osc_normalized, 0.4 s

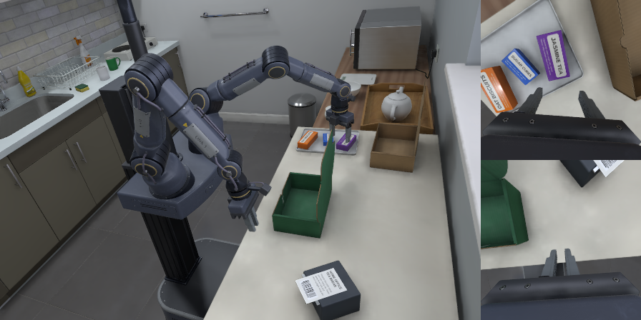R 405 -239 137, 17 0 -99, 0 -100 0, 15. L 566 401 86, 3 2 -100, 85 -52 2, 72. Base. Camera 764 -940 899, -38 74 -55, 92 37 -14

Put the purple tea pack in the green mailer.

[-0.001, 0.002, 0.001, 0.000, 0.000, 0.000, 0.72, 0.096, 0.363, -0.040, -0.032, 0.043, 0.325, -0.30, 0.000, 0.000, 0.000]
